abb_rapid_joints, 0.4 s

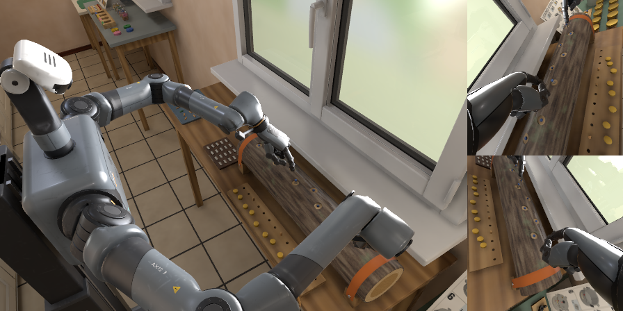R joints 51 81 -50 87 107 -60 -32, 610 -396 1057, -7 -7 -100, 71 70 -10, 0, tips 35 77 95, 29 108 122, 6 40 65, -13 37 59. L joints 67 44 -66 105 61 -65 35, 590 -12 1057, -7 6 -100, -77 64 9, 0, tips 35 -77 95, 29 -107 122, 6 -40 65, -13 -37 60. Torso joints 739. Base. Camera 197 -682 1802, 26 69 -67, 90 -43 -10
T_ROB_R: MoveAbsJ [51.1,81.4,-50.4,87.2,106.6,-60.3,-31.9], vmax, fine, tool0;
T_ROB_R: g_MoveTo 0.0;
T_ROB_R: Set_thumb [35.1,76.9,94.7];
T_ROB_R: Set_index [29.3,107.6,122.0];
T_ROB_R: Set_middle [5.6,40.3,64.5];
T_ROB_R: Set_ring [-13.0,37.1,59.0];
T_ROB_L: MoveAbsJ [67.4,44.4,-65.6,104.6,61.0,-64.6,35.4], vmax, fine, tool0;
T_ROB_L: g_MoveTo 0.0;
T_ROB_L: Set_thumb [35.4,-77.5,94.6];
T_ROB_L: Set_index [29.2,-107.2,122.2];
T_ROB_L: Set_middle [5.6,-40.3,64.8];
T_ROB_L: Set_ring [-13.0,-37.3,59.8];
Set_torso [739.0];
Set_base [0.0,0.0,0.0];

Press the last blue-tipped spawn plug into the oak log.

T_ROB_R: MoveAbsJ [51.7,78.6,-50.1,80.5,106.8,-62.2,-36.4], vmax, fine, tool0;
T_ROB_R: Set_thumb [35.7,77.2,94.2];
T_ROB_R: Set_index [29.2,109.4,120.8];
T_ROB_R: Set_middle [5.6,40.3,65.1];
T_ROB_R: Set_ring [-12.8,36.7,59.5];
T_ROB_L: MoveAbsJ [67.6,41.5,-66.8,104.8,58.2,-65.4,38.7], vmax, fine, tool0;
T_ROB_L: Set_thumb [35.3,-77.5,95.1];
T_ROB_L: Set_index [29.2,-109.3,121.4];
T_ROB_L: Set_middle [5.6,-40.3,64.7];
T_ROB_L: Set_ring [-12.8,-37.3,59.7];
Set_base [-0.1,0.0,0.0];
